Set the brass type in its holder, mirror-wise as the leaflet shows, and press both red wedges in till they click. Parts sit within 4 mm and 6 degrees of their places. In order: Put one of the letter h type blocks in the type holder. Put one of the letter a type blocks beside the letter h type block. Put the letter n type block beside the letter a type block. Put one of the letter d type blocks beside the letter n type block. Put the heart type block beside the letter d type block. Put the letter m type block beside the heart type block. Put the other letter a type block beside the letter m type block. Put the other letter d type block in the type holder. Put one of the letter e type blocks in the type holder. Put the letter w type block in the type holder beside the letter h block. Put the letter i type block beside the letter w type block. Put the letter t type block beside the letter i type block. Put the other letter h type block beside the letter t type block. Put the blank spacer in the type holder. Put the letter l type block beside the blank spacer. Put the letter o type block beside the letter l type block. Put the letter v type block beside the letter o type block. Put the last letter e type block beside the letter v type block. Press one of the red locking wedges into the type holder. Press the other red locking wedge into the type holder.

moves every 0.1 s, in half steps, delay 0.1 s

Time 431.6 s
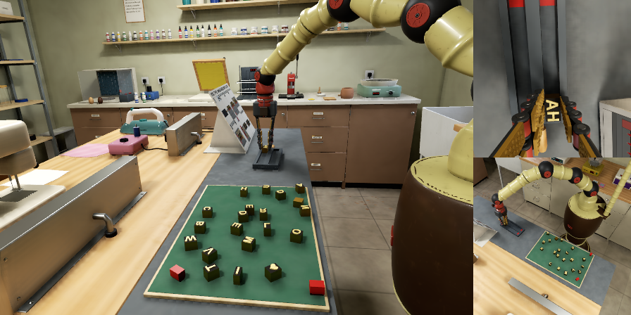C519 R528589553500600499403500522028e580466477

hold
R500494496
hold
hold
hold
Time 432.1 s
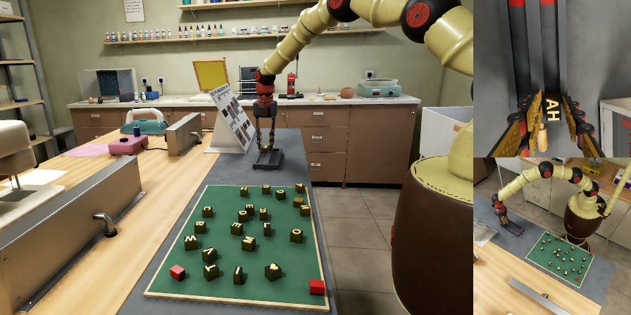C519 R528589553500600500403500522032e580466477

R501488498
R501480496
R501468496
R502462494500500500504
R501456486
R503460467
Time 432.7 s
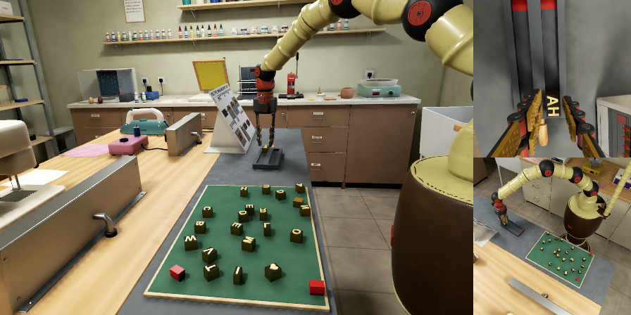C519 R528583553500600500403500522032e581461475

R506466438500502500500
R508472409
R511478386501502498500
R513486371501502498500
R512492367
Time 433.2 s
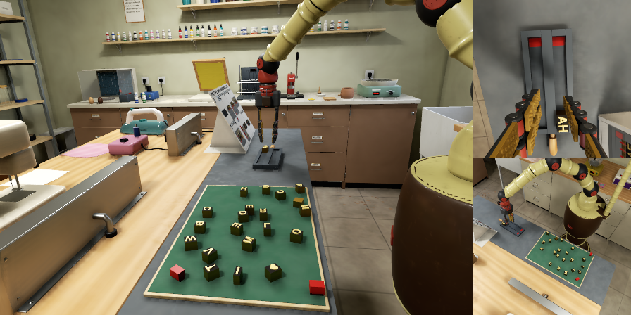C519 R530577535500600500403500523036e583449464

R512496367498502499500
R512498367
R512498367
R513498365498498499500
R513496365498496499500
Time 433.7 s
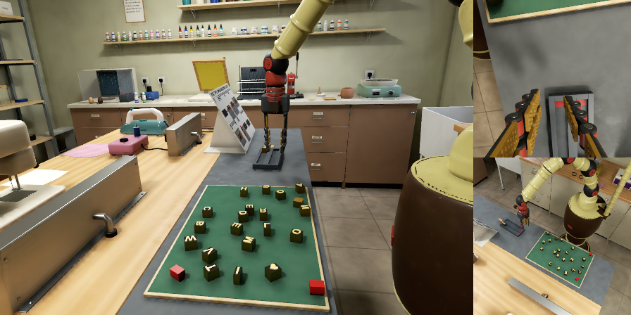C519 R533576501500600501403500524036e587435445

R513498365498494499500
R512496367497492501500
R512498367497492501500
R511498369498490499500
R514502368496488499500
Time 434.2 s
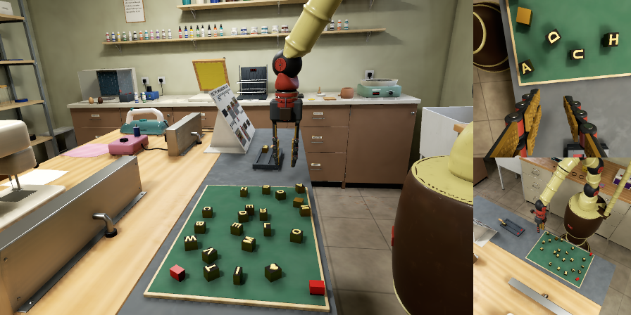C519 R535576467499600501402499519036e591426427

R511504369496486499500
R511508369497484501500
R513512371497484501500
R513516382497484501500
R510516399496484499500
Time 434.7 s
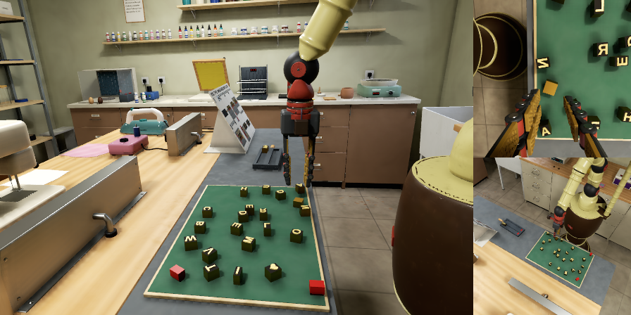C519 R539579429500600502400500506036e594422409

R507514428496488499500
R504510457496492500500
R501506481497496501500
hold
hold
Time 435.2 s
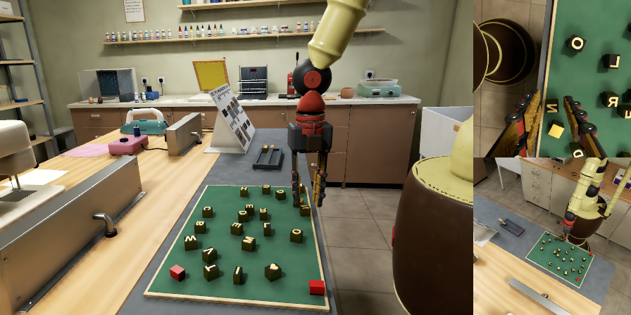C519 R540582416500600501400500498036e592423405

R502496501
hold
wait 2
R503498503
hold
hold
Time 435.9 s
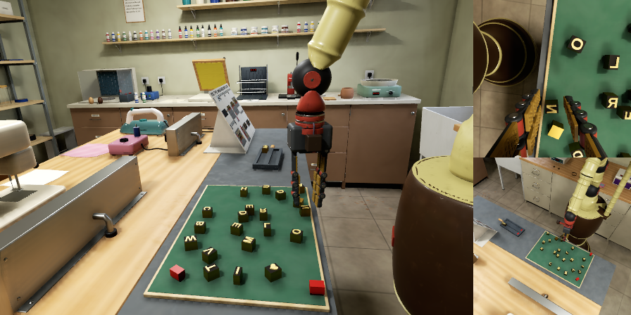C519 R540582416500600500400500497036e592423405

hold
R504502512
R503506525500498500500
R503512529
R503514525499498502500
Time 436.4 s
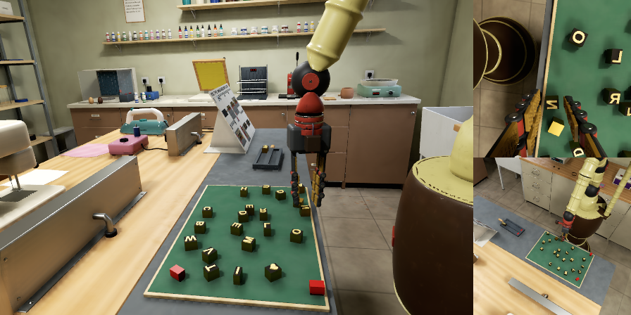C519 R540584420500600500400500497036e591424407

R505520515
R503522508500498500482
R504518501
R502510501
R502502501
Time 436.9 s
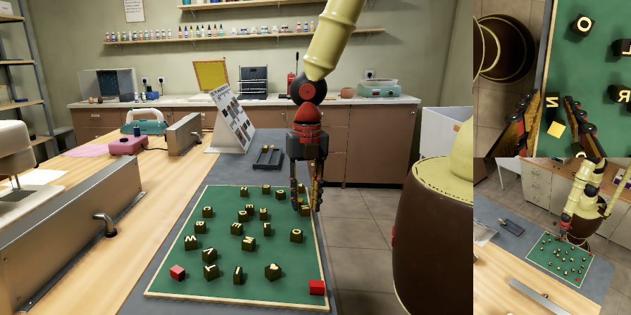C519 R540589422501600500400501495036e587427409

hold
hold
hold
hold
hold
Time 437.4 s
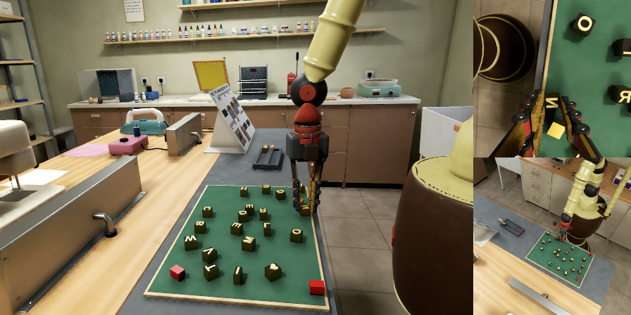C519 R540589422500600500400500495024e586427409

R502488501
R502476501
R502460501
R504452501500502500500
R503452510500508500500
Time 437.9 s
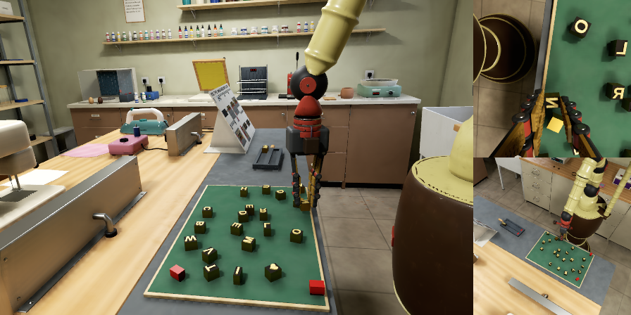C519 R540583422500600500400500496023e592423408

R500462522500518500500
R496472543500536500500
R494478562500554500500
R492484579500568500500
R492488590502576501500
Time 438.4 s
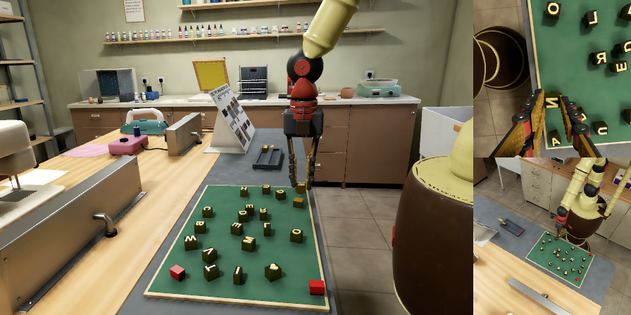C519 R538576434500600499405500532023e595421412

R491492593502580501500
R491496593502580501500
R491498593504578500500
R491498593504578500500
R491496593506576500500
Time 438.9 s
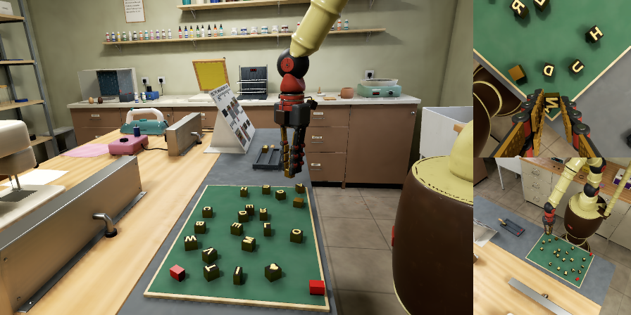C519 R536576456499600500443499582023e593424421

R491496593506576502500
R491496593506574500500
R490496595504574500500
R490496595506572500500
R491496593506572500500
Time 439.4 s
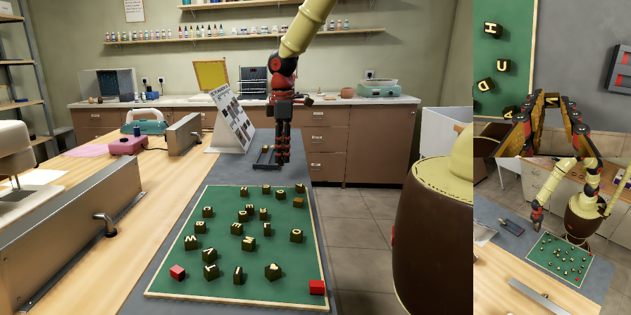C519 R533576480501600503507497600023e589428432

R492496591507570499500
R490496591506570496500
R489496592506570496500
R489498592508570497500
R492496591508568497500
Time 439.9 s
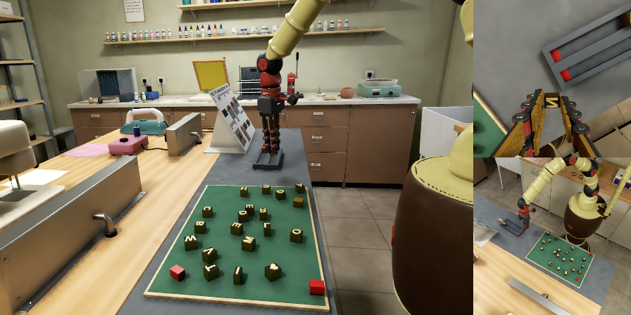C519 R530576504506600506565492576023e584436444

R492496590506568496500
R490498589505566493500
R490502591505566493500
R490506591503566493500
R490508589503564493500
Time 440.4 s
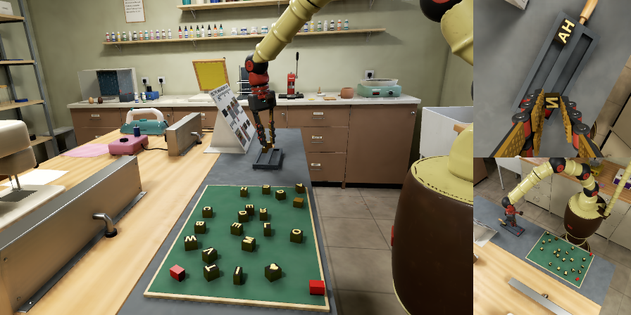C519 R527577529515599503596485525023e578449459

R492510579503558493500
R493510566502550494500
R497510546501536496500
R498508527501522496500
R500502511503510499500
